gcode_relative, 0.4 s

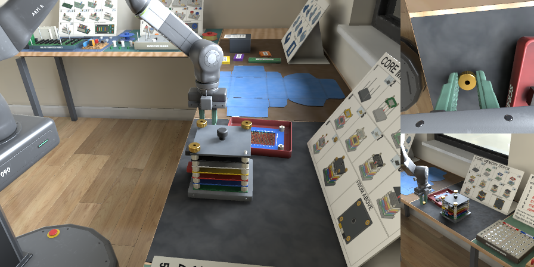R 556 325 759, 0 0 -100, 99 14 0, 23. Base. Camera 789 -516 1241, -26 83 -50, 96 27 -4

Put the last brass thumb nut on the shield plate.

G91 G1 X2.9 Y-4.2 Z47.2 A0.2 B0.1 C22.5 S0.3
